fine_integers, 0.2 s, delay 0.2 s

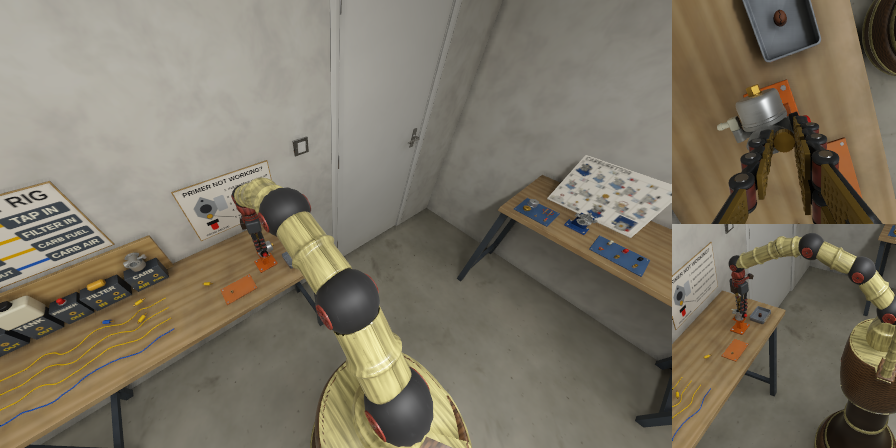R 787 12 1018, 0 0 -100, -96 28 0, 20. Base. Camera 46 144 1841, 56 -42 -71, -59 -81 0
78684,1222,101833,18792,-25158,-72,2010,0,0,0

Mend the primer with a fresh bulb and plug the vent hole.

78890,1247,101857,14224,-28085,6,1055,17,6,2
